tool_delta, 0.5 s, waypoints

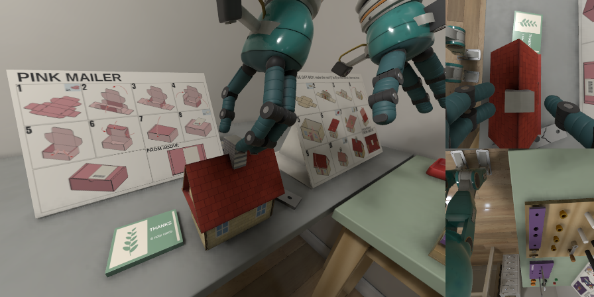R 270 50 204, 22 87 -44, 89 1 46, 126, tips 0 -102 126, 12 102 129, -12 102 129. L 21 70 204, -35 93 -7, -45 -10 89, 51, tips 0 35 145, 12 -34 147, -12 -33 146. Base. Head -27 25. Camera 1048, 0 42 91, 100 0 0

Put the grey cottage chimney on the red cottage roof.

R500500500t500500500i500500500m500500500 L562504468500500499501t500500500i500500500m500500500 B500500500 E500500
